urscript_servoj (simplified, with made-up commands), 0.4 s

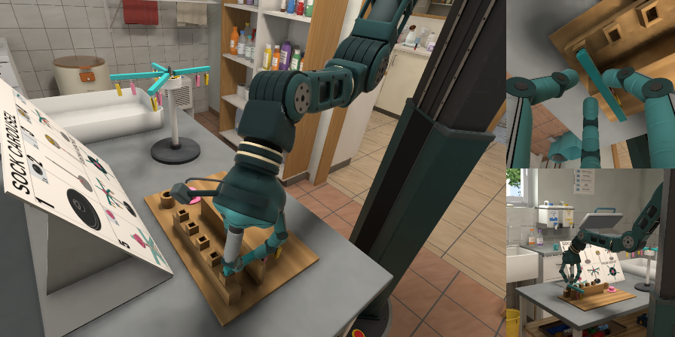R joints -52 26 70 13 -58 159, 376 420 102, 0 0 -100, -34 -94 0, 30, tips 0 -23 153, 20 11 153, -20 12 153. Torso joints 838. Base. Camera 378 701 449, -1 -83 -56, -99 -5 9
servoj([-0.9161, 0.4563, 1.2134, 0.2304, -1.0080, 2.7760])
rq_move(203)
set_thumb([0.000, -0.023, 0.153])
set_index([0.020, 0.011, 0.153])
set_middle([-0.020, 0.012, 0.153])
set_torso([0.838])
set_base([0.000, 0.000, 0.0000])

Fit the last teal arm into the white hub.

servoj([-0.9176, 0.4580, 1.1294, 0.2428, -0.9271, 2.7539])
set_middle([-0.021, 0.011, 0.153])
set_base([0.000, 0.000, 0.0002])
